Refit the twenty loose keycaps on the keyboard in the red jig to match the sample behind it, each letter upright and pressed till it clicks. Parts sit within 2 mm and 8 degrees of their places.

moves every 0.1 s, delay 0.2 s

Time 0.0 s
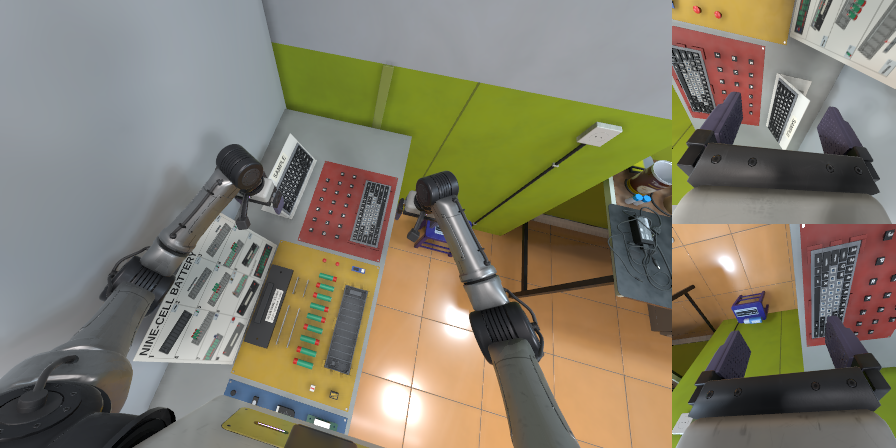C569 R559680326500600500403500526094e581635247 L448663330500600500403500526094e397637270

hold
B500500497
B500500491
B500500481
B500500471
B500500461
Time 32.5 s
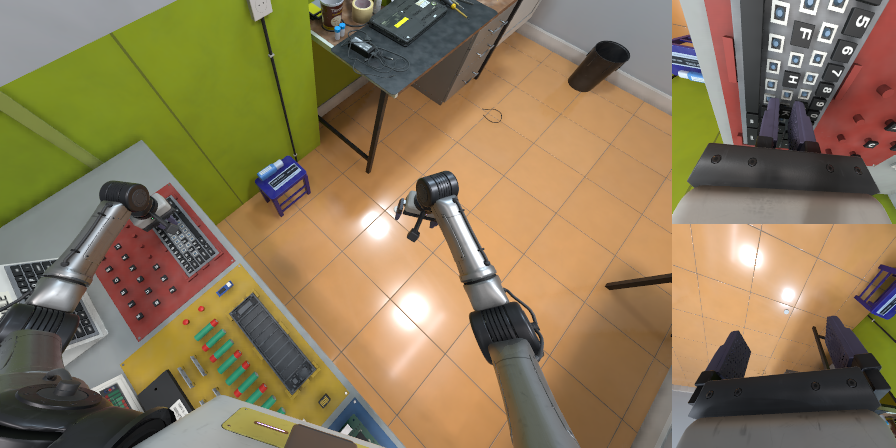C569 R562681324500600500403500526094e584635245 L372689323500600500428500430015e368624244

L500501500499500500506
L500500500500500500500
hold
hold
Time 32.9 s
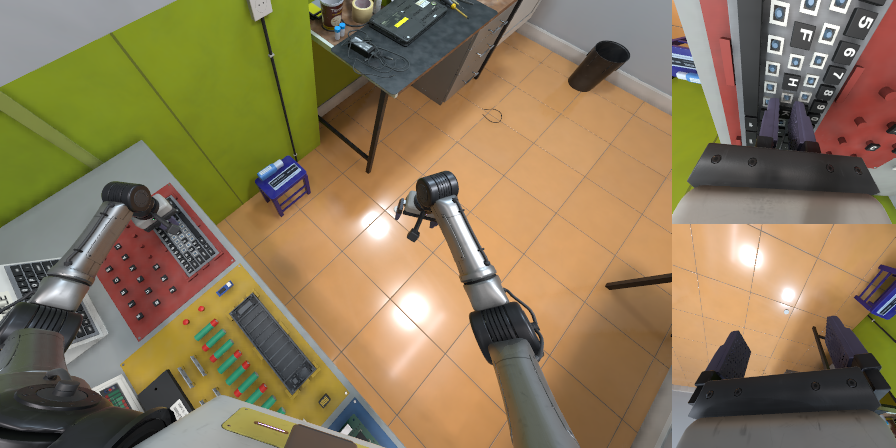C569 R562681324500600500403500526094e584635246 L372690323500600500428500430019e368624244

hold
hold
L500498500
L500496500500500500479
L500496500
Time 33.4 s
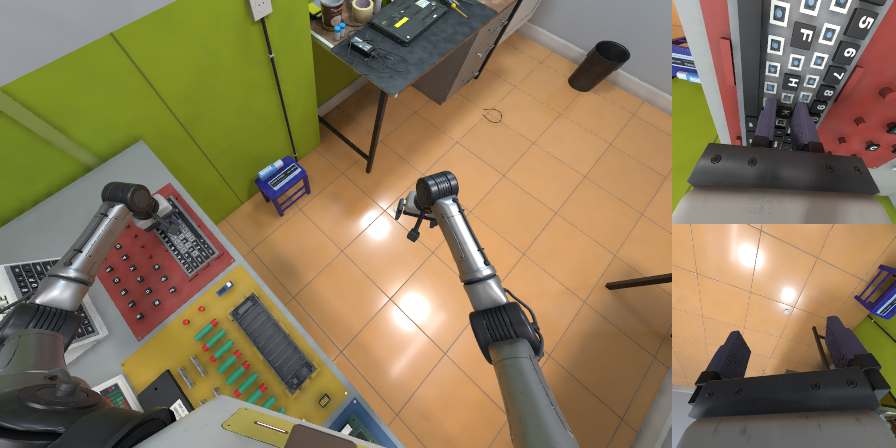C569 R562681324500600500403500526094e584635246 L372689323500600500428500430021e368624244

hold
hold
hold
L500503500
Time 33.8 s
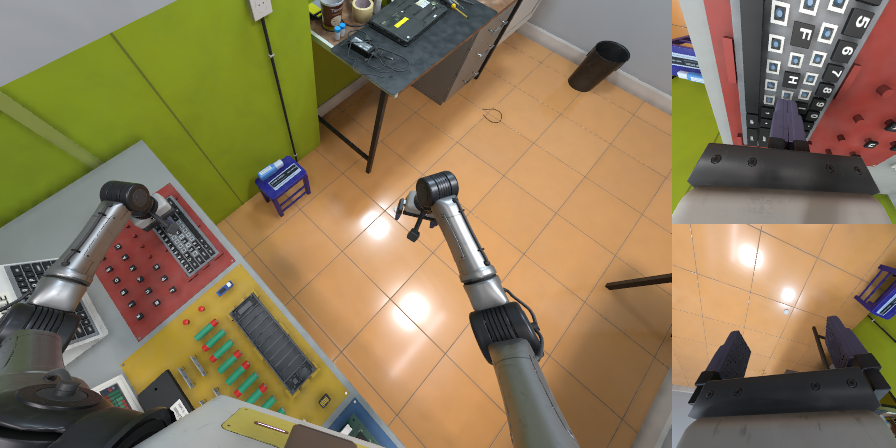C569 R562681324500600500403500526094e584635245 L372688323500600500428500430000e368624244

L500507500
L500510500
L500512500
L500512500
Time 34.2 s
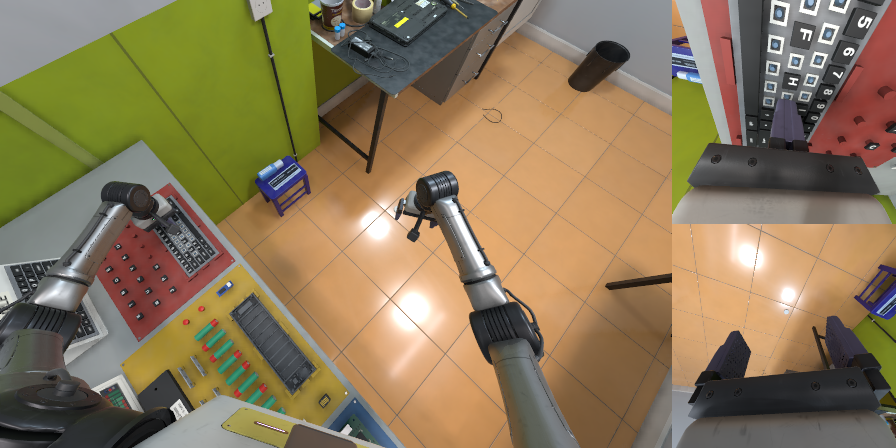C569 R562681324500600500403500526094e584635246 L372690323500600500428500430000e368624244

hold
hold
L500503500
L500495499500498501526
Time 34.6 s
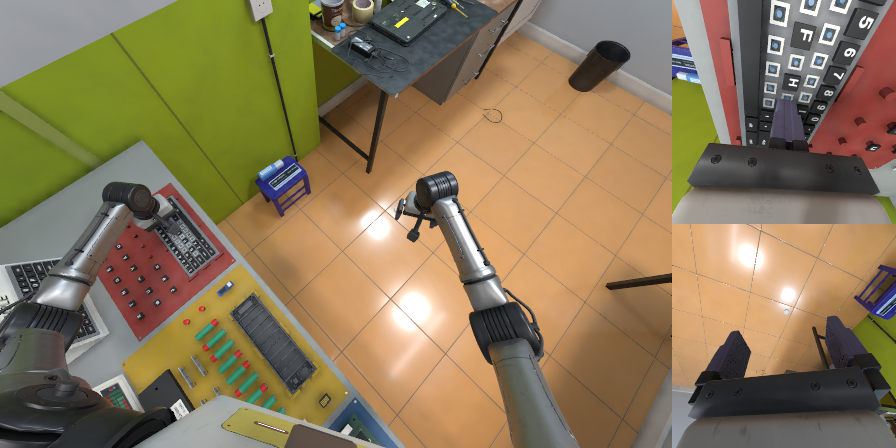C569 R562681324500600500403500526094e584635245 L372690323500600499428500430000e369624244

L499490492500486501500
L498487484501473500500
L497492472501462500500
L497496464500455500500
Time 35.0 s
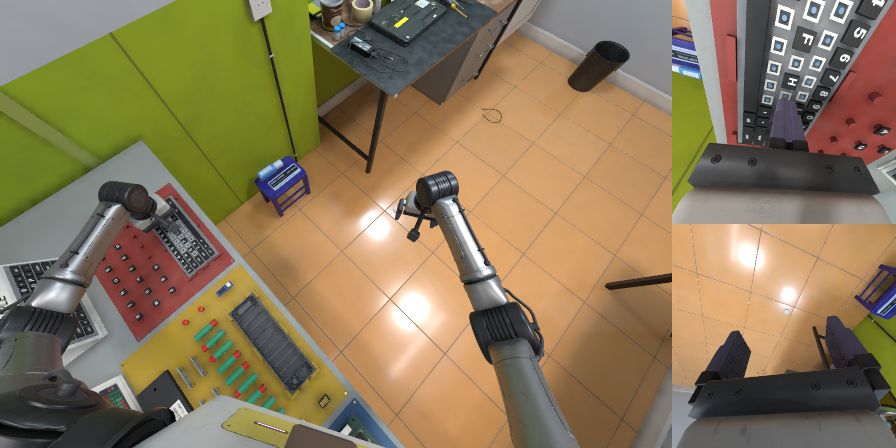C568 R559681326500600500403500525094e582635248 L369687320500600500444500417007e365624240

L496499458500450500500
L496500455500448500500
L495501456500449500500
L496502460499452500500
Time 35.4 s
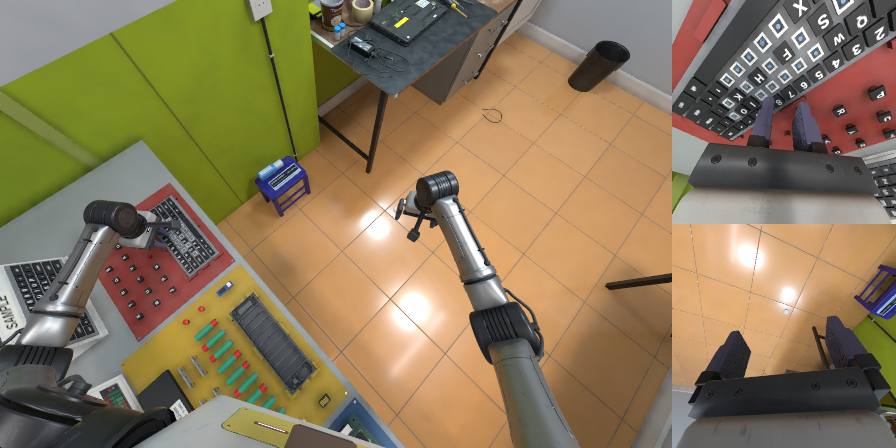C568 R559681326500600500403500525094e582635248 L368686301500600500519500402026e367630222

L497503468499458500500
L498504478500465500500
L499505489500479500500
L500504496
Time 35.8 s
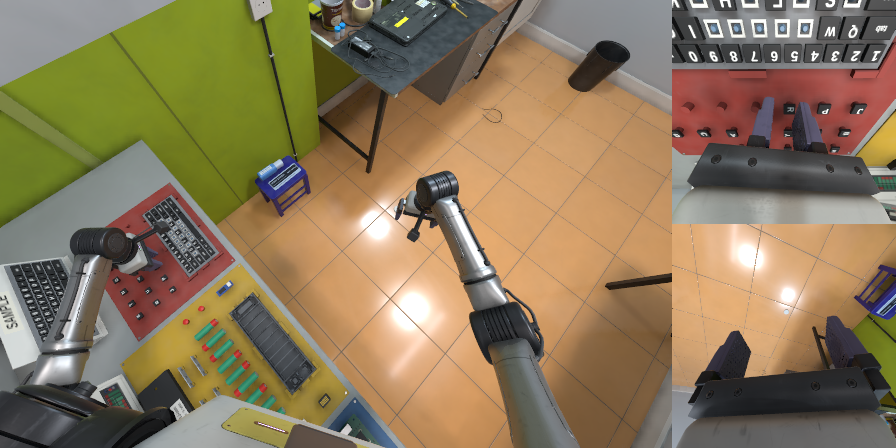C568 R559681326500600500403500525094e582636248 L367687290500600500565500424026e376637209

L500502500
hold
L500501500
hold
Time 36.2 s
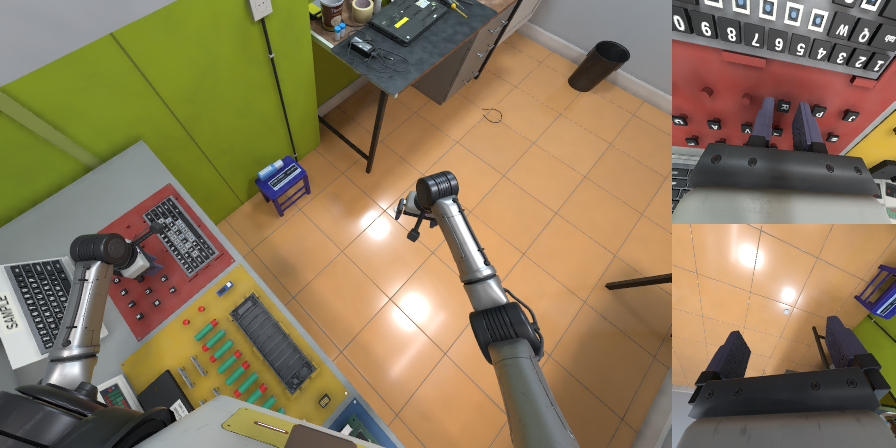C569 R562681324500600500403500526094e584635245 L369687289500600500570500428026e379638208

hold
L500503501
L500507500
L500507500
L500505500500500500484
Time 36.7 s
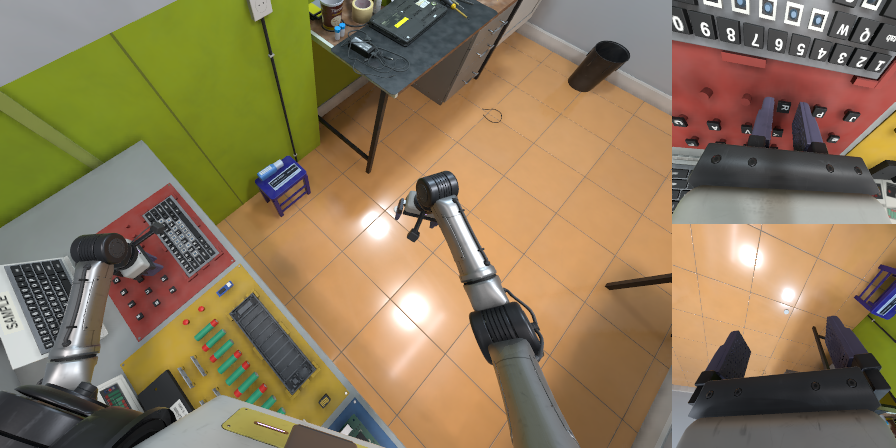C569 R562681324500600500403500526094e584635245 L369688289500600500570500428026e380638208

hold
hold
hold
hold
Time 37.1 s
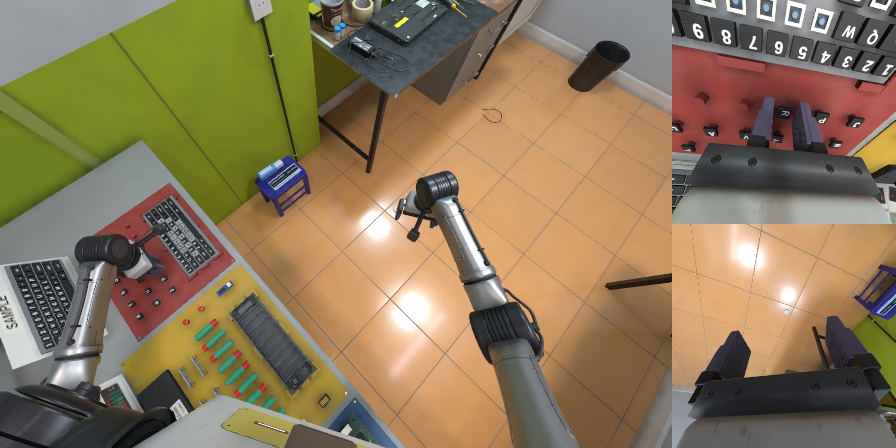C569 R562681324500600500403500526094e584635246 L369690289500600500569500428026e380638208

hold
hold
hold
L500499500
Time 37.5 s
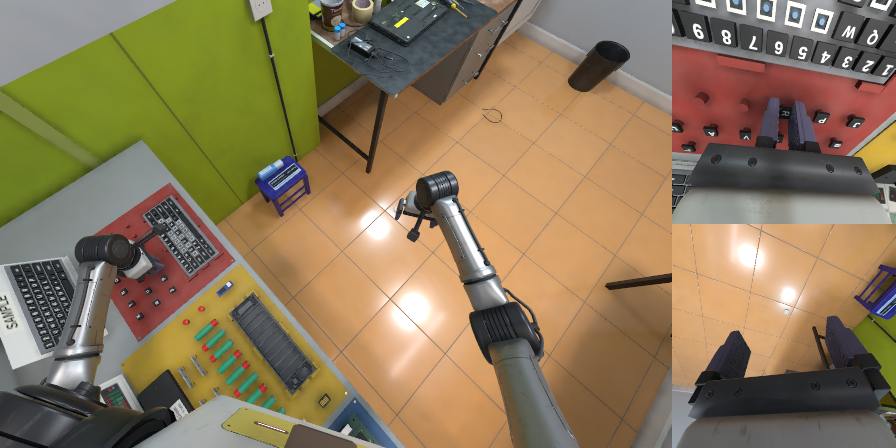C569 R562681324500600500403500526094e584635246 L369690289500600500569500428015e380638208

L500495500500500500494
L501491501500502500500
L503490504500513500500
L506491508500527500500
L511494513500539500500
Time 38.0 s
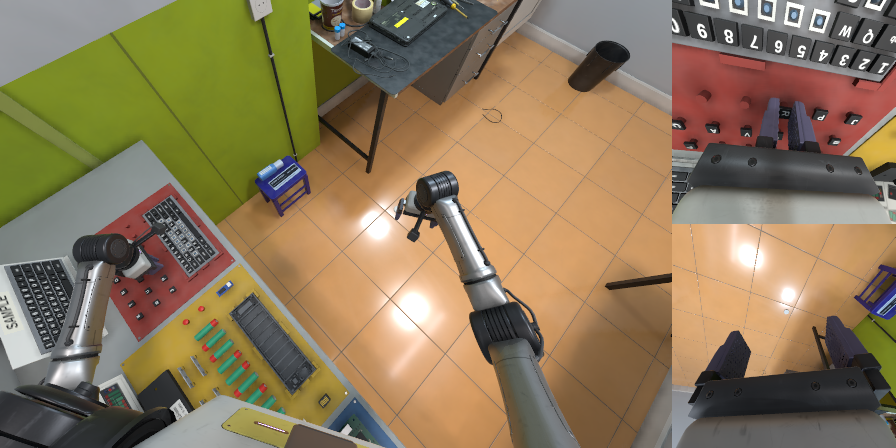C569 R562681324500600500403500526094e584635246 L369688289500600500567500426015e378637209

L515497517500545500500
L517499520500549500500
L518500521500551499500
L518501521500550499500e482480528
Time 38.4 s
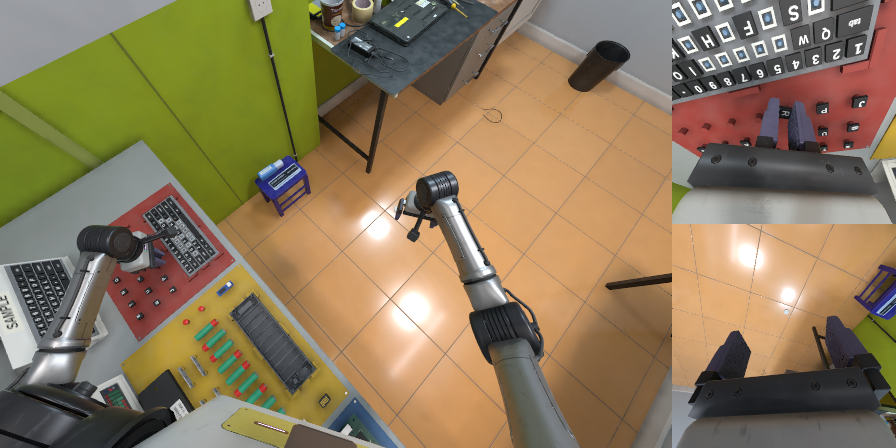C569 R562681324500600500403500526094e584635246 L375685296499600500507500400015e370630215

L516502520500548500500
L513504515500543500500
L509506510500535499500
L505505505500521499500
